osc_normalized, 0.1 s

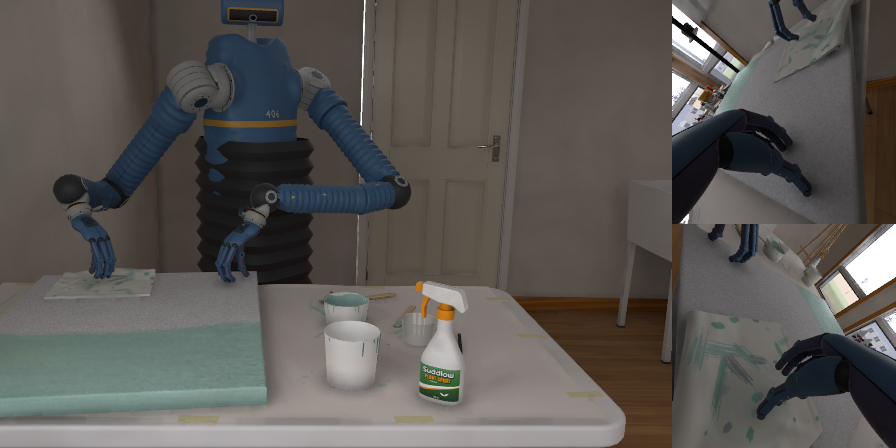R 111 -631 76, 0 0 -100, 100 6 0, 55, tips 15 6 144, 23 76 142, 6 76 142, -10 77 138. L 315 -320 50, 0 0 -100, -9 100 0, 56, tips 15 -5 143, 23 -77 142, 6 -77 142, -10 -77 138. Camera 1717 -1379 567, -68 71 -21, 72 70 2

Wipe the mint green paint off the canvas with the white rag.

[0.008, 0.000, -0.048, 0.000, 0.000, 0.000, 0.05, 0.000, 0.000, 0.000, 0.000, 0.000, 0.000, 0.000, 0.000, 0.000, 0.000, 0.000, 0.000, 0.003, 0.002, 0.000, 0.000, 0.000, 0.000, 0.05, 0.000, 0.000, 0.000, 0.000, 0.000, 0.000, 0.000, 0.000, 0.000, 0.000, 0.000, 0.000]
